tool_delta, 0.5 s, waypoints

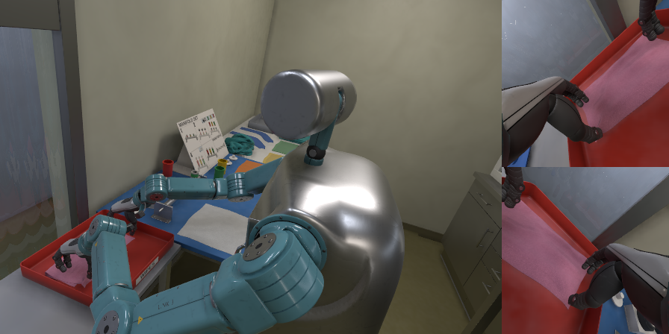R -330 683 821, -4 100 1, -97 -4 25, 59, tips 15 10 124, 21 84 126, 4 84 126. L -373 683 621, -4 100 2, 97 4 -25, 59, tips 15 -9 124, 21 -83 125, 4 -84 125. Base. Camera 724, 7 41 91, 98 -17 0

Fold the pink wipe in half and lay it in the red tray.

R501502499501501500499t500500500i500500500m500500500 L500498499499499500499t500500500i500500499m500500501 B500500500
